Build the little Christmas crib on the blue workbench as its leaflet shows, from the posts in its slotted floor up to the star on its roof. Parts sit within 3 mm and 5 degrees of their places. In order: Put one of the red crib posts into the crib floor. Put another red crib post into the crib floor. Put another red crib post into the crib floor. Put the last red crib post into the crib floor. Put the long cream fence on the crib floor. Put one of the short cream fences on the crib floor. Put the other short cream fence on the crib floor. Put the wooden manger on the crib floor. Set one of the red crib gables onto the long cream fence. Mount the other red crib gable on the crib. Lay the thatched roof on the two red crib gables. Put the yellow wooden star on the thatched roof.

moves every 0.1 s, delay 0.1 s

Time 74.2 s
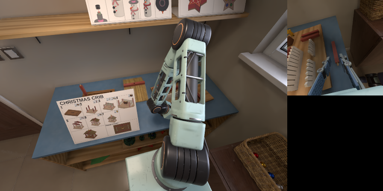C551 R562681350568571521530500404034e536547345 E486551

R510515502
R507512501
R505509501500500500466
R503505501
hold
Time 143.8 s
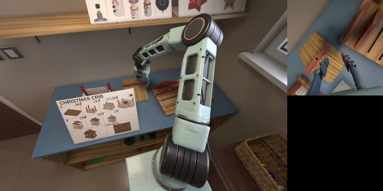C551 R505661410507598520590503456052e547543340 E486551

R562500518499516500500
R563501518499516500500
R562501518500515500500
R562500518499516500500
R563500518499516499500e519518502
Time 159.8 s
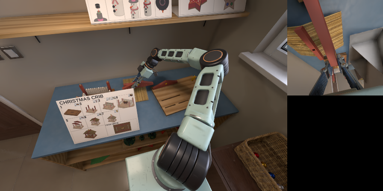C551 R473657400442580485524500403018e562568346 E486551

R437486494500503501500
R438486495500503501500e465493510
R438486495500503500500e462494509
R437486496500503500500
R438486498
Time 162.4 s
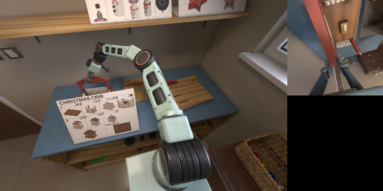C551 R397649403440579489518500402018e503576352 E486551

R500504500
R500505500
R500506500
R500505500
R500504500
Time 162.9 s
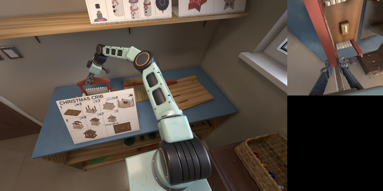C551 R397652403440579489518500402018e502578352 E486551

hold
hold
R500502500500500500522
hold
hold
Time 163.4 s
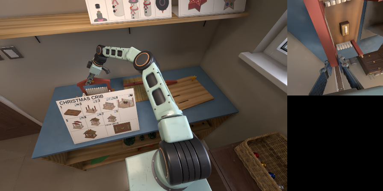C551 R397653403440579489518500402031e502578352 E486551

hold
R502498500
R513494502
R528490505
R545492508
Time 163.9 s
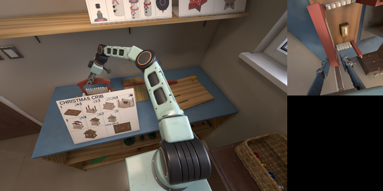C551 R403650404440579490518500402040e508575353 E486551

R555497510e547493505
R561500510499499500500
R564501511499499499494
R564502510501499496500
R563504510502498493500
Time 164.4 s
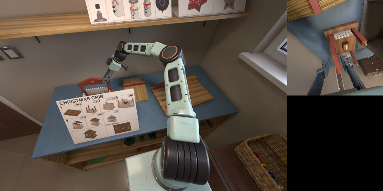C551 R435650409442581490518501402034e533570354 E486551

R563506510502497489500
R563508510503497486500
R564510510504497484500e512487494
R565510510504497483500
R565510511504497483500
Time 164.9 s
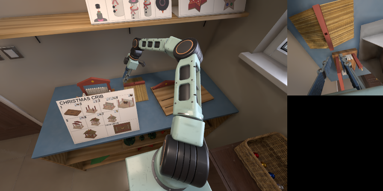C551 R470654415463593493523502403034e543563350 E486551

R564511511504497482500
R563510510505496482500
R564510510505496482500
R565510510505497482500e505493496
R565510511505497482500
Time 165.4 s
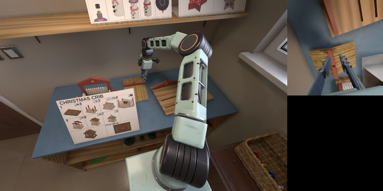C551 R505660421494600501530502405034e546557347 E486551

R564510511505497483500
R563510511505497483500
R559509510504497484500
R552508509504498485500
R537511507503498489500
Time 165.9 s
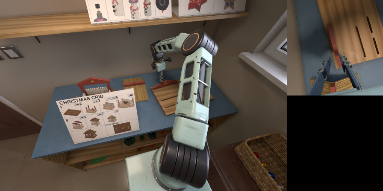C551 R538665426523597509536500407034e547555346 E486551

R522514504502499494500
R509511502
R502504501
hold
hold
R502510501e503508503
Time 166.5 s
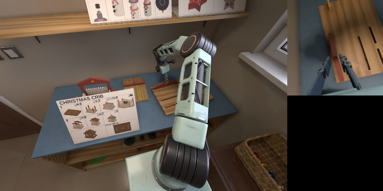C551 R544669427528595511536500407034e547557347 E486551

R504519501e503514505
R505523502500499500500e502515505
R503519502e501512504
R503514501
R502510501500500499466
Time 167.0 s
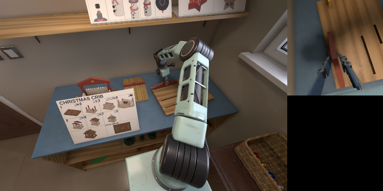C551 R545678428528595511537500407034e548564349 E486551

R501506501
R500502500
hold
hold
hold
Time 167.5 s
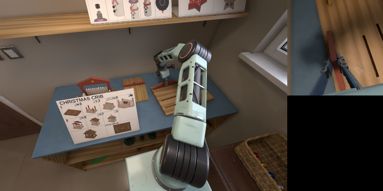C551 R546680428529595511537499407017e547565350 E486551

R499498499
R495492497500500501500
R490485494
R482479488501501501500
R473477481500501502500
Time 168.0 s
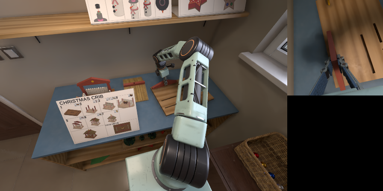C552 R542675425527595512537501407017e547559348 E486551

R463474476500501502500
R455471472500501503500e490469487
R451471471499501503500e488471487
R450472471499502503500e485474488
R447474471500502503500e481476488
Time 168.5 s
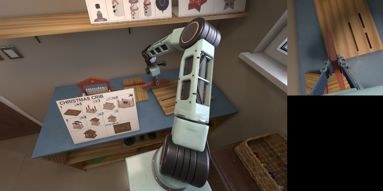C551 R518660410523597512535504406017e540542341 E486551

R447476470500502502500e480479488
R446478471500501502500
R444480471500502502500
R444483473
R443486474500502501500
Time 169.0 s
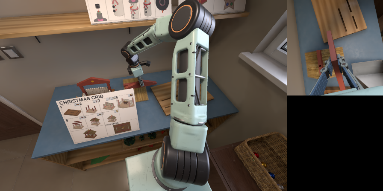C551 R488648395520597513532506405017e527532335 E486551

R441488477500503500500
R439489480500503499500e465506503
R437491482499503498500
R439493485499504498500
R438494486499504498500
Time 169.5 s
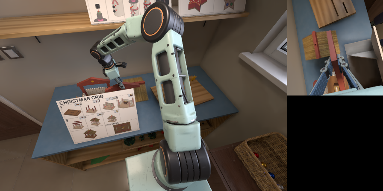C551 R456643384524597511526504403017e507536335 E486551

R437495487499504497500
R436497487499504497500
R438499487499503497500e447537496
R442502488499503498500
R448506491
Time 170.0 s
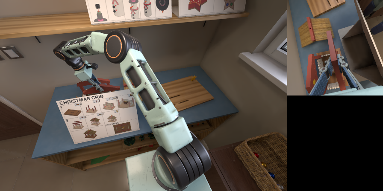C551 R422642377530595506519500402017e477555334 E486551

R460508494500502500500
R473507496
R486505499
R495502500
hold
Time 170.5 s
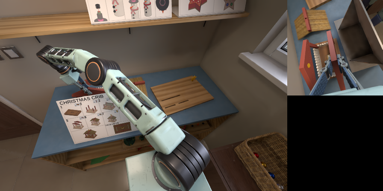C551 R409645375531595505517500401017e464568328 E486551

hold
R500500500
R501502500501500501500
R501503499
R500503500
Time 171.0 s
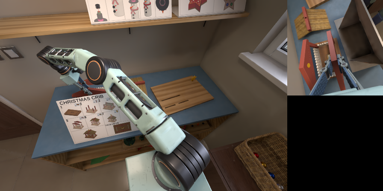C551 R409646374530595506517501401017e465566329 E486551

R500503501
R500504500
R500504500
R500505500
R500505500
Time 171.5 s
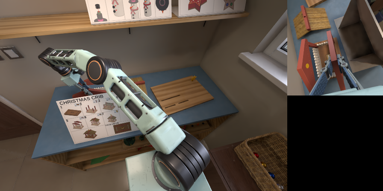C551 R409648374530595506517501401017e465567329 E486551

R500505500
R500505500
hold
R500502500
hold
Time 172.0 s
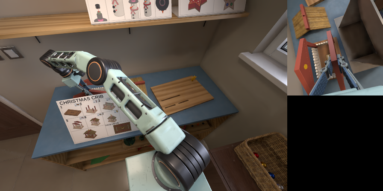C551 R409650374530595506517501401017e465568329 E486551

hold
hold
R500501501500500500520
hold
hold
hold
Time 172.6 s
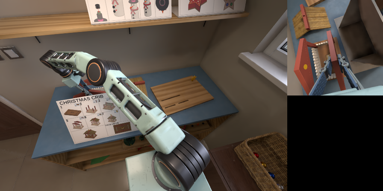C551 R409651375530595506517501401034e465569329 E486551

R500498500
R504490500
R509483501
R518485503500499500500
R526493504
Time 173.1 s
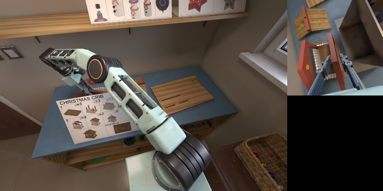C551 R412646375530595507517501402038e469562331 E486551

R531496505499499499500e528479511
R531497505499499498500e527483509
R531498506500499498500
R531499507501499497500
R533501509501499496500
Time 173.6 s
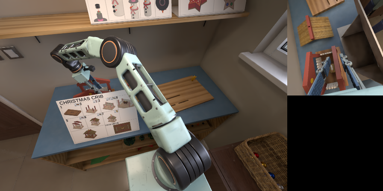C551 R428644378532595507520501402038e482551335 E486551

R534505512501499495500
R537512518502499494500
R540519524502499493500
R541522532501499494500
R541523539501499495500e514518516
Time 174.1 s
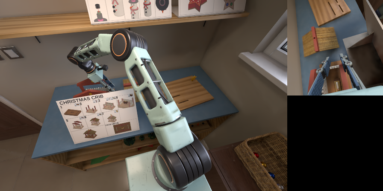C551 R448650388541591511522502402038e489551339 E486551

R540521544
R538519546499500500500
R535515545
R531513542499500502500
R524510533
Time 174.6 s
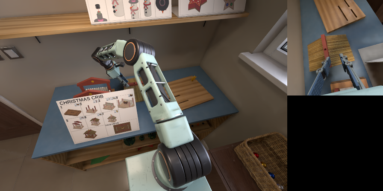C551 R469660411543590510522500403038e496564347 E486551

R516507524
R507504512
R502501504
hold
R500499500500500501500
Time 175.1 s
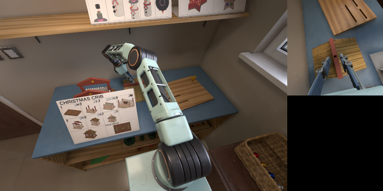C551 R475663420542590509522500403038e498569349 E486551

hold
hold
R502509500
R504518501
R505521501
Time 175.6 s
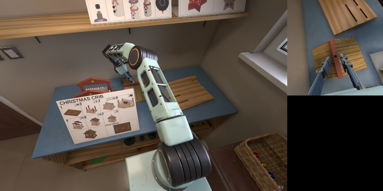C551 R476665420541591509522500403038e498570350 E486551

R505516502500499500500
R504513501
R503510501500500500463
hold
hold
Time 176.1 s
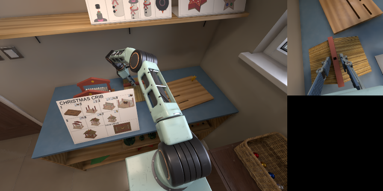C551 R478673420542590509523499403034e498574351 E486551

R500500500
hold
hold
R500499500500499500500
R500489499501497498500
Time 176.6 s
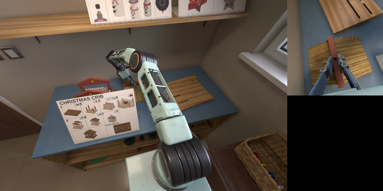C551 R478673421542590509523499403020e498574351 E486551

R499477499502494495500e500484496
R496465497503489492500
R494460494503484489500
R493453491504479486500
R492449488504477485500
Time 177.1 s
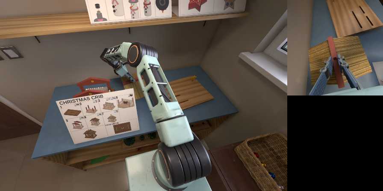C552 R476657419550583523543500410020e496557345 E486551

R493446486503476485500
R492444484502476486500e503455474
R491442482501476488500
R490441482500475489500
R487442481498475490500
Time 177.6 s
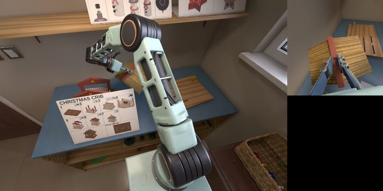C551 R471627410551568552578489439020e499531329 E486551

R481445479496476491500
R468456477492479493500
R455471475489481495500
R445488477489482498500e493501498
R441499480491482501500e490507505
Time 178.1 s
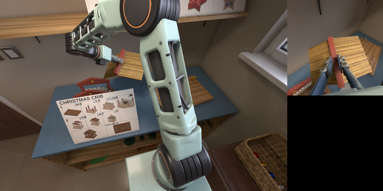C551 R454604398535571562594473478020e501520317 E486551

R440507483492483503500
R442514484492485506500
R445524487492488509500
R449533490491490512500
R456538494490493512500
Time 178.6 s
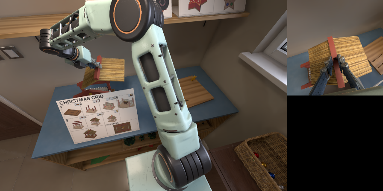C551 R423612390511582556598481509020e494528323 E486551

R463537498490495511500
R472531499491497509500e496524520
R482522500493498507500
R491511501
hold
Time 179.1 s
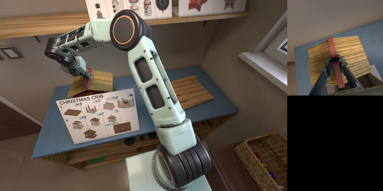C552 R408628388494591542598499517020e492538331 E486551

R499500499
hold
R501500500
hold
hold
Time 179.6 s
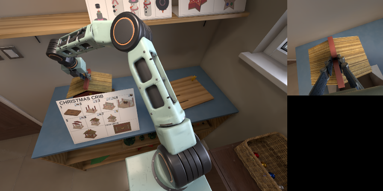C551 R407629388493591542598499517020e491538331 E486551

R500501500
R501502499
R501503499
R501502500500501501500
R501501500
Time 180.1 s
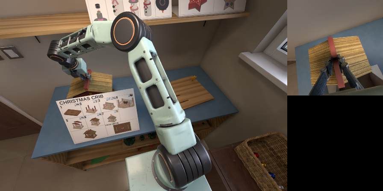C551 R408630388493591542599500517020e492538331 E486551

R501501500500500500500
R501501499
R500503499
R500503500
R500504500
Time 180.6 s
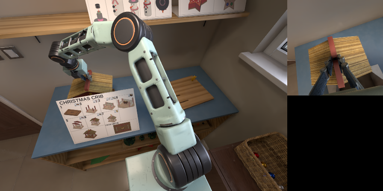C551 R408632388493591542599500517020e492539332 E486551

R500504500
R500505500
R500505499
R500505499
R500505499
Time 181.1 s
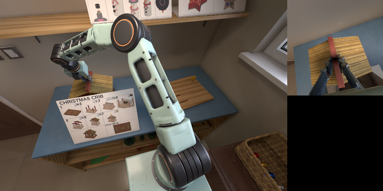C551 R408634388493591542599500517020e491540332 E486551

R500504500
R500503500
R500501500
R500501500
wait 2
R500500500
R500499500
hold
R499499500
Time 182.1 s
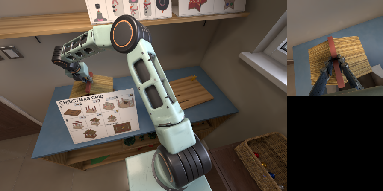C551 R408636388493591542599500517020e491540332 E486551

hold
R499501500
hold
R500501500
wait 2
R500502500500500501513
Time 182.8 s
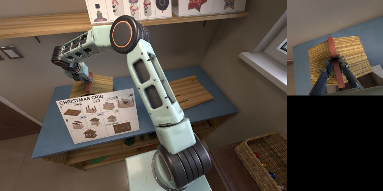C551 R408636388493591542599500517020e490540332 E486551

hold
hold
hold
R500497499
R501485494
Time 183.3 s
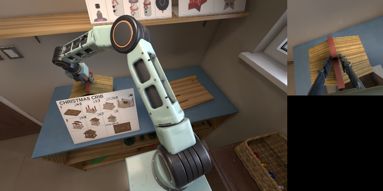C551 R408636388492591542599500517033e491540332 E486551

R504473490500499500540
R517470492
R532476500501499500500
R547491508502499500500e538477494
R556505513502499500500e541481495
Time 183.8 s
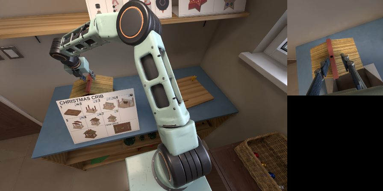C551 R417624386491590543598501518060e503528328 E486551

R561513516502499500500e540483493
R562513516503498500500e537485491
R561513515503498500500
R560513515502499501500
R560513515502499501500
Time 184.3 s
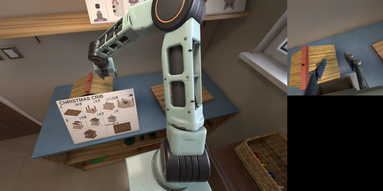C551 R450631394489587548598501522073e523520322 E486551

R561512516502499500500
R560512515503498500500e527496493
R560513515
R561513515502499500500
R560512516503499501500
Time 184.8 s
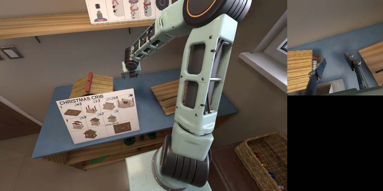C551 R483638402486585551597501524073e537518318 E486551

R561512515503498501500
R561512515503498500500e528507499
R561512515503499500500e534511501
R561513516503499500500
R561512516503499501500
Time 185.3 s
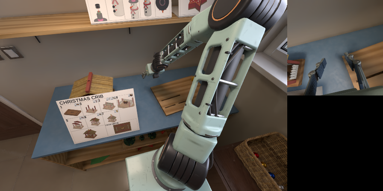C551 R516644410483582555596501528073e553522318 E486551

R561512515503499501500
R561511515503498500500
R560511516503498500500
R560512516503499501500
R562512516503499501500
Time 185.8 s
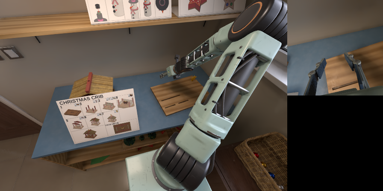C551 R548651419480579558595501531073e567531320 E486551

R562512515503499500500
R561512515504499500500
R561512516504499501500
R562511516503499501500
R560511515503499500500
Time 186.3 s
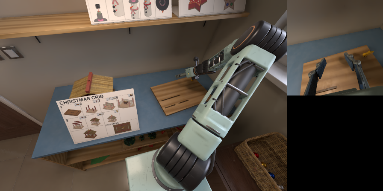C551 R582658427476575562594501534073e577546325 E486551

R559512515504499500500
R557512514504499500500e522544505
R551511513503499500500e518545505
R533512512502500500500
R517513511
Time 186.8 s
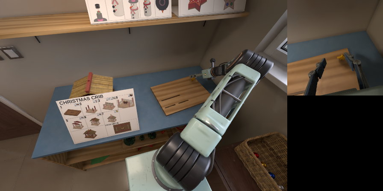C551 R611664434474572564593501537073e585568329 E486551

R506509507
hold
R500499501
hold
R500502502501500500500
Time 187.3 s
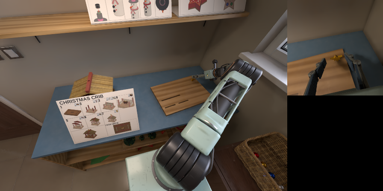C551 R614667436474572565593500537073e586572331 E486551

R498509506
R498516509501500500500
R497518511
R497516510501501500500
R497513507
